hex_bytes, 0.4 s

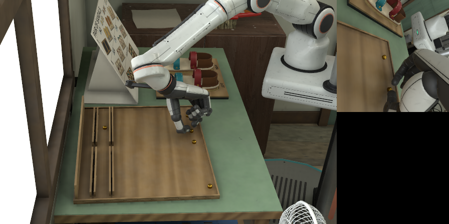R 115 906 1315, 29 93 -24, 63 0 77, 4, tips 24 48 155, 25 86 157, 9 62 105, -14 58 93, -31 55 85. Base. Camera 923, 2 54 84, 100 -4 0

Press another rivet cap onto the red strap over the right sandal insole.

812801840800800800F8B800800800800800800800800800800800800800800800800800800
